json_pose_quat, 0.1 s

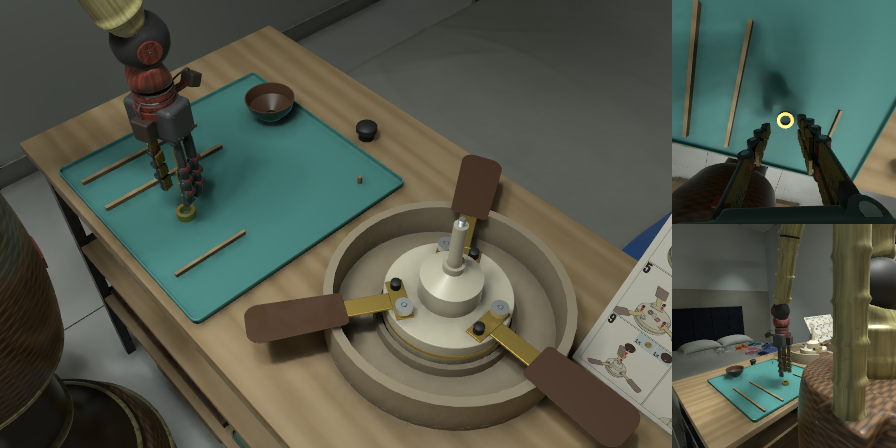R 440 -49 78, 0 -1 -100, 41 -91 1, 44. Base. Camera 169 -857 868, 40 54 -74, 80 -61 -1
{"arm": {"position": [0.440, -0.049, 0.078], "rotation": [0.005, 0.978, 0.208, 0.000], "gripper": 0.044}, "base": [0.000, 0.000, 0.000]}

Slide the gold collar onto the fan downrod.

{"arm": {"position": [0.442, -0.051, 0.055], "rotation": [0.001, 0.978, 0.207, 0.001]}}
